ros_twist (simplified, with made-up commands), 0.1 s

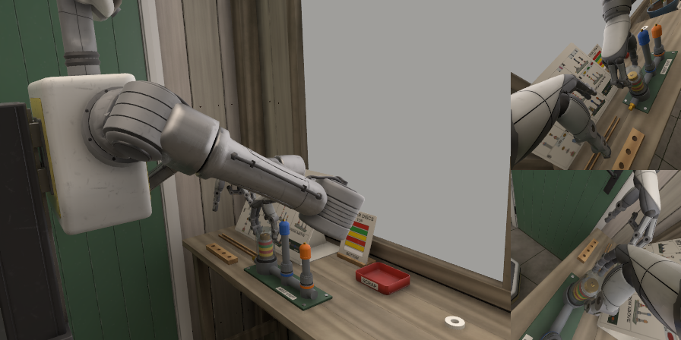R 520 114 130, 0 -2 -100, -7 100 -2, 61, tips 12 12 134, 25 89 135, 7 90 135, -11 43 71. L 502 270 183, 4 -3 -100, -86 50 -5, 104, tips 9 10 133, 26 -112 135, 6 -113 135, -11 -43 71. Base. Camera -111 -901 585, 50 84 -21, 85 -53 -7

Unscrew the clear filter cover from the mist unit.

right_twist: {linear: {x: -0.004, y: 0.002, z: 0.002}, angular: {x: 0.02, y: 0.00, z: -2.16}}
right_gripper: {position: 0.061}
right_thumb: {thumb_x: 0.000, thumb_y: 0.000, thumb_z: 0.000}
right_index: {index_x: 0.000, index_y: 0.000, index_z: 0.000}
right_middle: {middle_x: 0.000, middle_y: 0.000, middle_z: 0.000}
right_ring: {ring_x: 0.000, ring_y: 0.000, ring_z: 0.000}
left_twist: {linear: {x: 0.000, y: 0.000, z: 0.000}, angular: {x: 0.00, y: 0.00, z: 0.00}}
left_gripper: {position: 0.104}
left_thumb: {thumb_x: 0.000, thumb_y: 0.000, thumb_z: 0.000}
left_index: {index_x: 0.000, index_y: 0.000, index_z: 0.000}
left_middle: {middle_x: 0.000, middle_y: 0.000, middle_z: 0.000}
left_ring: {ring_x: 0.000, ring_y: 0.000, ring_z: 0.000}
cmd_vel: {linear: {x: 0.000, y: 0.000}, angular: {z: 0.00}}
